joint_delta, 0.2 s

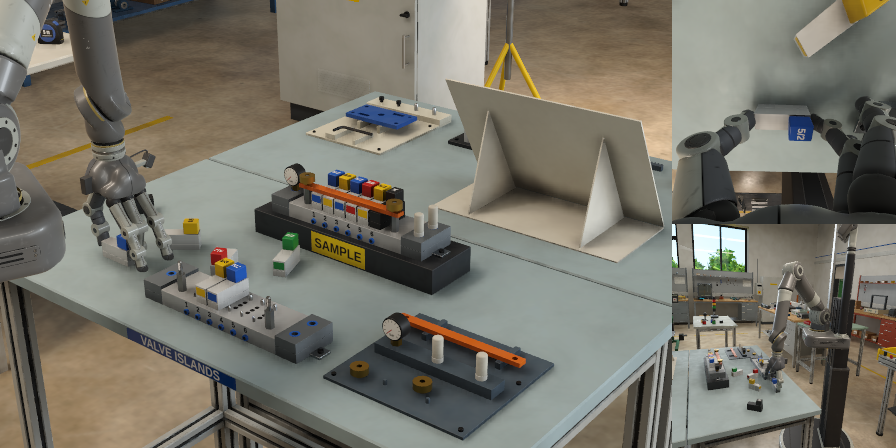R joints -40 40 11 123 -28 21 132, 343 326 38, 0 0 -100, 37 -93 0, 68, tips 0 -49 176, 30 100 173, 0 42 178, -30 100 173. Torso joints 880. Base. Camera -142 -1549 938, 41 81 -42, 89 -46 -2

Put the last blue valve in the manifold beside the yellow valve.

R517469520508498530486485t500519497i500496503m500472494r500496503 B500500500
